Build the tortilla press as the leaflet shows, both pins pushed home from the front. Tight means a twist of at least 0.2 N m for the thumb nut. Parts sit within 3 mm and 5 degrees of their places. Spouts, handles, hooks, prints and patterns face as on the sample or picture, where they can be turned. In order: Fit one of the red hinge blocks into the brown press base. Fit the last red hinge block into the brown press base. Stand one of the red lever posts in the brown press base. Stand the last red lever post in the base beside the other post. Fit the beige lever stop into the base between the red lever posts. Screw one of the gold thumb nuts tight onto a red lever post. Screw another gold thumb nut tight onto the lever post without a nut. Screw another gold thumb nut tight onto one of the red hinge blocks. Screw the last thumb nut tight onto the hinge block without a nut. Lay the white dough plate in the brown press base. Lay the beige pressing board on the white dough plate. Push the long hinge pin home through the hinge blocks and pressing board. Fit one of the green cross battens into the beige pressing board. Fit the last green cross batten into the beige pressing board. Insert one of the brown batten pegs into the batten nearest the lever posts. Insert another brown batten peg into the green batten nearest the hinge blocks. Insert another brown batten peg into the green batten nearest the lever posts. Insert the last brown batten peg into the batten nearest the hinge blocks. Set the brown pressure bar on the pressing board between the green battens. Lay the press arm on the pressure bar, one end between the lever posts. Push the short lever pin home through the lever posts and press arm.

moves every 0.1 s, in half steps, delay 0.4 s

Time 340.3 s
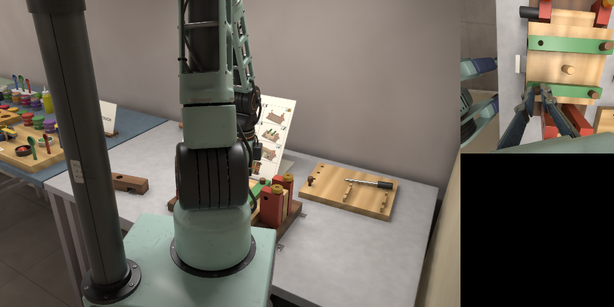C527 R505636456499600500521500598016e488490417

hold
hold
hold
R500500500500500500510
R500500500500500500508
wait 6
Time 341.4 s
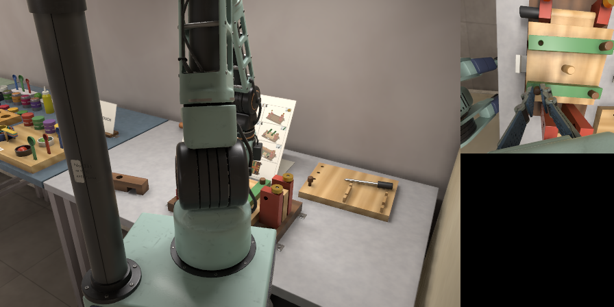C527 R505636456499600500521500598021e488489416

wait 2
R500492500
R500480500
R500466500
R500456500
R500462500
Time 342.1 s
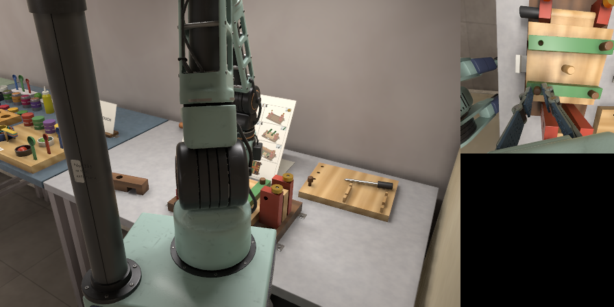C527 R505636455499600500521500598024e488489416

R500472500
R500486500
hold
hold
